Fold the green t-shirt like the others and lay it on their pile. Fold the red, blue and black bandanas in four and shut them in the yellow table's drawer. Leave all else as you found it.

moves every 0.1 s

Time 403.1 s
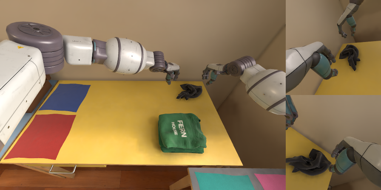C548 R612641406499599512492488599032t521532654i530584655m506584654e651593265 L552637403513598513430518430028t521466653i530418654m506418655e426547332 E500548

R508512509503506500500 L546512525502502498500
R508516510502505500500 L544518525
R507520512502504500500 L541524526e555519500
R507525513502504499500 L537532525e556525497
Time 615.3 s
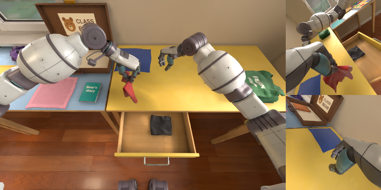C558 R536643389493600498450498586026t521535653i530581655m506582654e621615281 L487623345502600501400502500000t521457654i529439654m506443653e368590287 E500558

L501501465
L502501464
L502501465
L502501465
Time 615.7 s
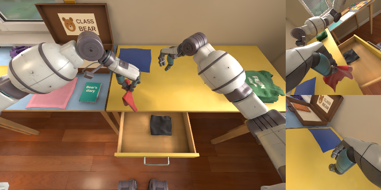C558 R536643389493600498450498586026t521535653i530581655m506582654e621615281 L487623331502600501400502500000t521457654i529439654m506443653e363591281 E500558

L502502465
L501502465
L502503465499500500500
L501504466e491498488
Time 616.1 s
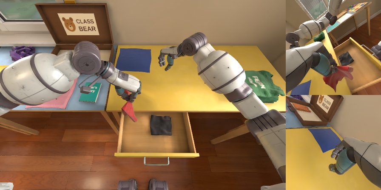C558 R536643389493600498450498586026t521535653i530581655m506582654e621615281 L488624317502600501400502499000t521457654i529439654m506443653e359591276 E500558

L502506466
L502507466
L502510467
L501514468
